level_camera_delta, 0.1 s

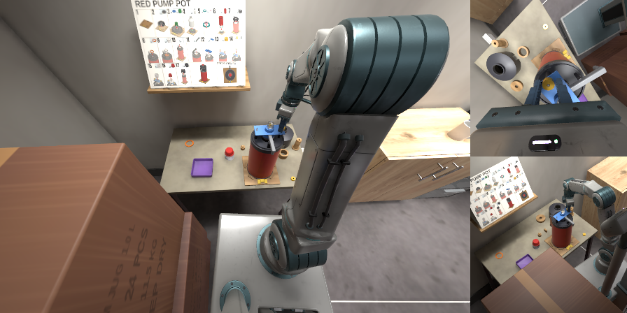R 202 469 494, 0 100 -1, -49 -1 -87, 30. Base. Head 2 54. Camera 1512, 0 81 58, 100 0 0

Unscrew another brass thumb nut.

R500500500500559499500 B500500500
